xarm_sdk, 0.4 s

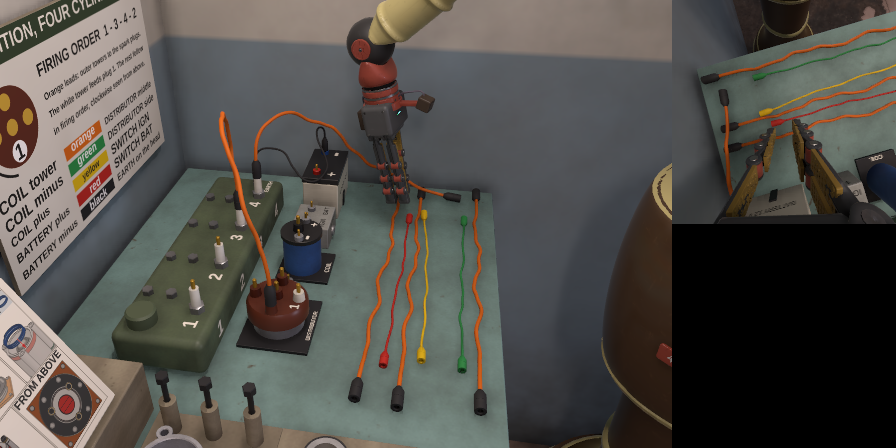R 250 -534 880, -11 21 -97, 88 47 0, 27. Base. Camera 969 184 1471, -51 -65 -55, -78 62 0
arm.set_servo_cartesian([249.7, -533.7, 879.9, 179.9, -13.9, 117.8])
arm.set_gripper_position(173)
base.move(0.0, 0.0, 0.0)

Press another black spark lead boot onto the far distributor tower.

arm.set_servo_cartesian([221.7, -532.4, 874.7, 178.6, -6.0, 73.7])
